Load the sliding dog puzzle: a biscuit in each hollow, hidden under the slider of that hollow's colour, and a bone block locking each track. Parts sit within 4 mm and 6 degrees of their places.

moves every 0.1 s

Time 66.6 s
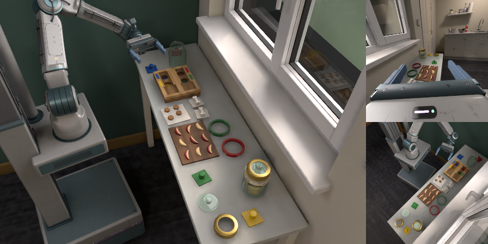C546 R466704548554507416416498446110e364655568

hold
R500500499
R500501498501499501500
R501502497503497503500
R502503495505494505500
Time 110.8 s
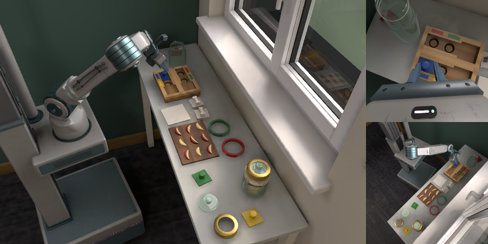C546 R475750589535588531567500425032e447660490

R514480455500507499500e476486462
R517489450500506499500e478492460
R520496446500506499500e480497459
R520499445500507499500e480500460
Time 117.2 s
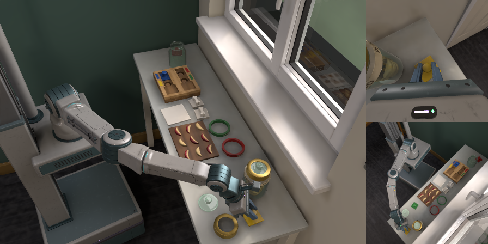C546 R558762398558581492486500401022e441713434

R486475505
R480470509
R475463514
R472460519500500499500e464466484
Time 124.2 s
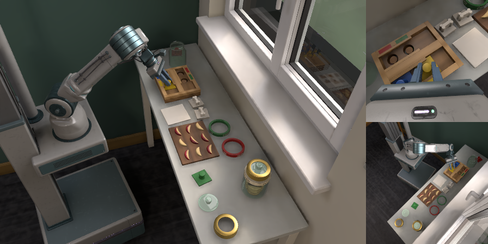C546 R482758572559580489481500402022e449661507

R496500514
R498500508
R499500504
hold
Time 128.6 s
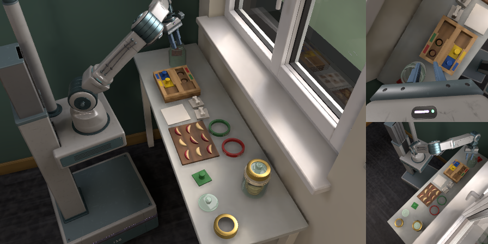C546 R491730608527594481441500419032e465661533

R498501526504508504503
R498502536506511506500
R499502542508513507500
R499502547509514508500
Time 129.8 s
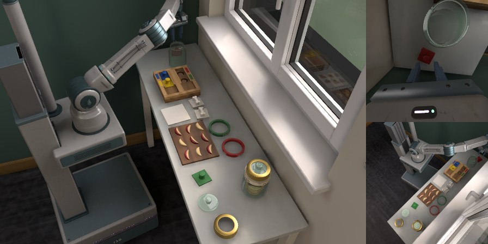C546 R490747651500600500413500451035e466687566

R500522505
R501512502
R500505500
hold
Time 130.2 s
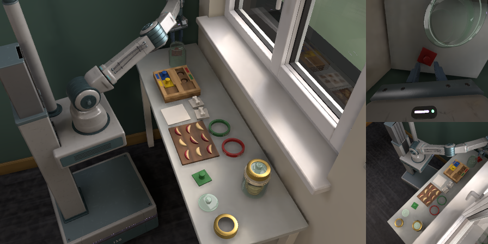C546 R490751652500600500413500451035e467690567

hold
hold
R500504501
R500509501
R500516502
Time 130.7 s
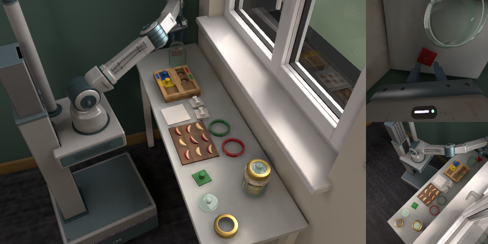C546 R490753652500600500413500451035e467691568

R500520502
R499523502
R499522501
R500519500
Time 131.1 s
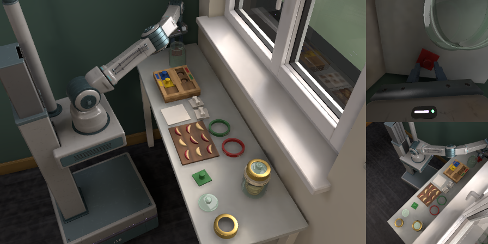C546 R490762653500600500413500451035e468695568

R501514500
R500507500
R499503500
hold
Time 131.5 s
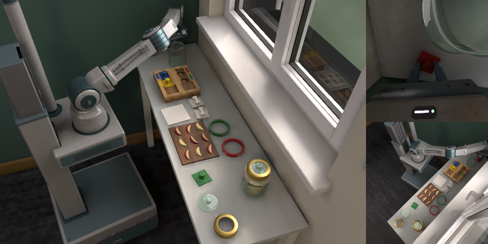C546 R490766653500600500413500451035e469696568

hold
R500500500500500500480
hold
hold
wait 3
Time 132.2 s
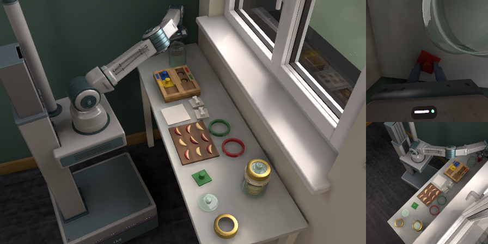C546 R490766653500600500413500451034e469696569

hold
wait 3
R500495499500500500504
R500488499
R500476499
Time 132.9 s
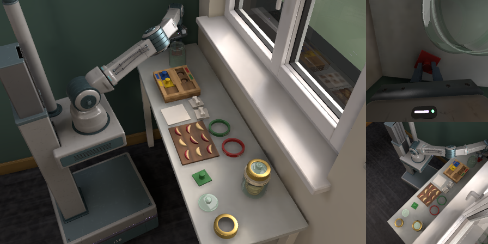C546 R490764653500600500413500451022e469695568

R500466499
R500455499
R500449498
R500445495
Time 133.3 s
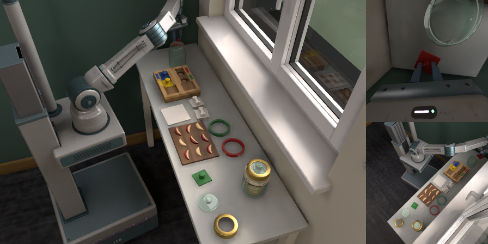C546 R490747652500600500413500451022e466688568

R500445490e493480495
R502451478500497499500
R505461464500494498500
R507475452499490497500
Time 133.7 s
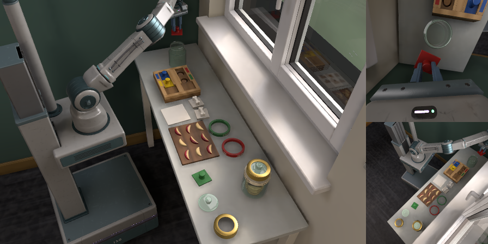C546 R491727644502600500415502447022e465678560

R507488445499488497500
R507499443499488498500
R507503442500489498500e510482438
R508506443500490498500
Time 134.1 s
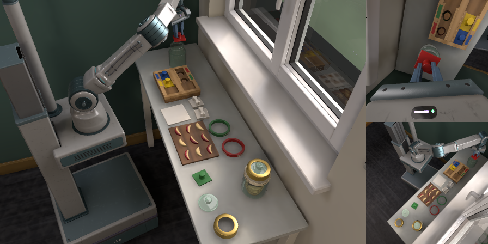C546 R494725621506600500425505434022e470667536

R509508443500491498500
R510511443
R510513443500498500500e499495448
R511514444e498499450
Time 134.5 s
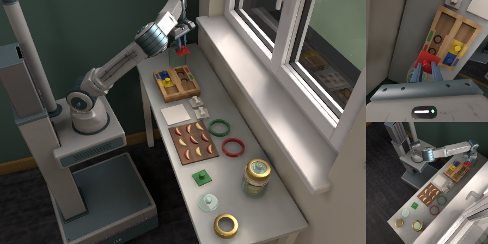C546 R498729598508600501431506428022e470663513

R511516446e496500453
R511521448e496502457
R511527452
R510533461500499500500
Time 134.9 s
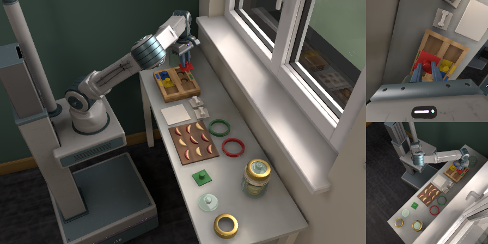C546 R501736579508600501431506428022e468664495

R508535473500498500500
R505531485500497500500
R504525493e507512495
R501516498500498499500e506509498
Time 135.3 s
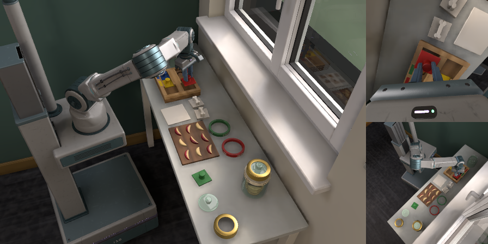C546 R504750569507600502433506426022e470668489

R501510500
R500504500
R500502500
hold
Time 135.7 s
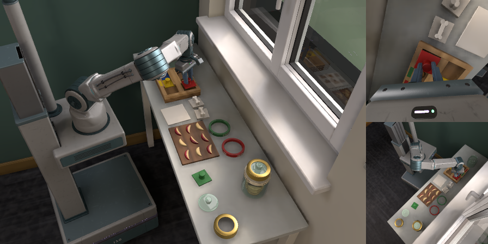C546 R505753569508600502434507425022e471670489

hold
hold
R499501501498500501500
R498503502496500502500
R498504503496499502500
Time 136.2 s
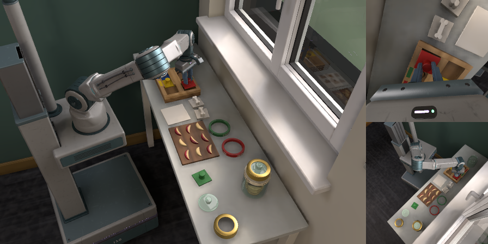C546 R504754569506600499434503425022e472670491

R499504501
R500504500
R500504500
R500504500
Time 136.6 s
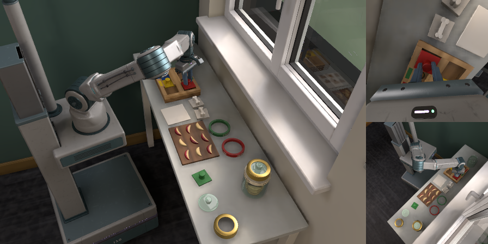C546 R504756570506600498434502425022e473671492

R499503499
R499504499500500501500
R500505500499500502500
R501505500498500504500
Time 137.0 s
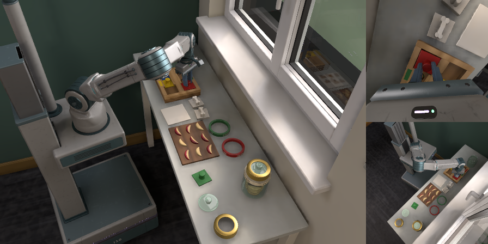C546 R504757569505600497434501425022e473672492

R501505501498500504500
R501504501499500504500
R500505500499500503500
R500505500
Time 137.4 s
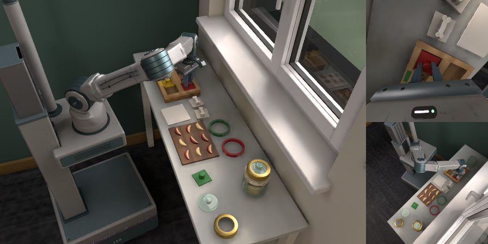C546 R504759569499600495434496425023e475674494

R500506500
R500499500
hold
hold
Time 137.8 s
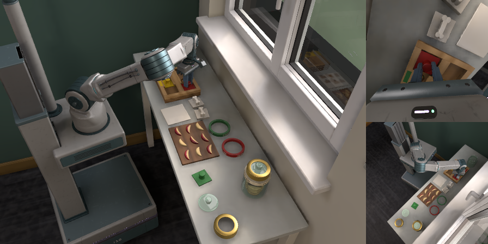C546 R504759569499600495434495425022e475674494

hold
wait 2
R499500504
R497500508
R495500515
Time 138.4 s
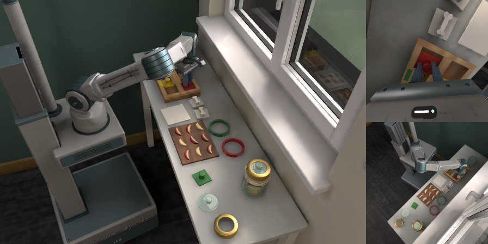C546 R504759571499600495435495425022e476674495

R493500521
R491500528
R489500531e506504524
R489499533e506505525
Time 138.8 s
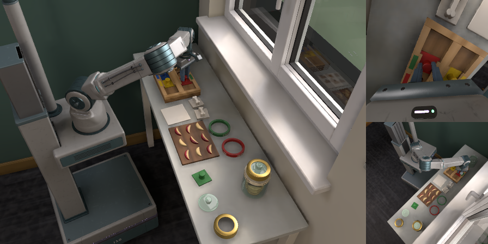C546 R500759583499600495434495425022e477675504

R489500532
R490500530
R491500527
R493499521
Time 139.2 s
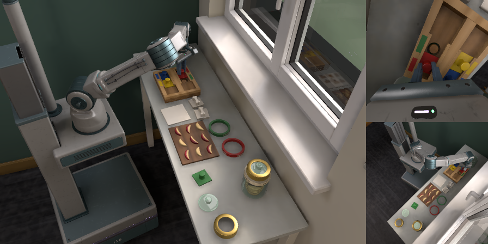C546 R496759595499600495434495425022e479676515

R495500515
R497500508
R498500504
R499499502501500500500
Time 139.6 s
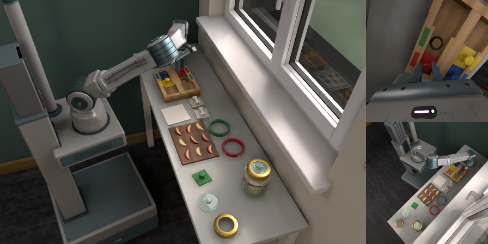C546 R495759598499600494434495425022e479676518

R499500502501500500510
R500500501
hold
hold
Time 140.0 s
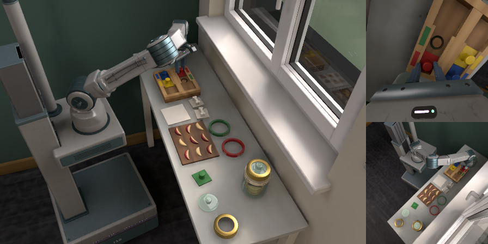C546 R495759598499600495434496425032e479676518

hold
hold
R500495500
R500489500
R500480498499500499500e496493497
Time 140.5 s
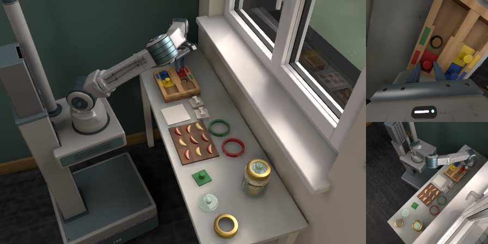C546 R495756598499600495434496425032e478675518

R501473494
R502470482498500497500
R503471469497500496503
R504480455497500496500
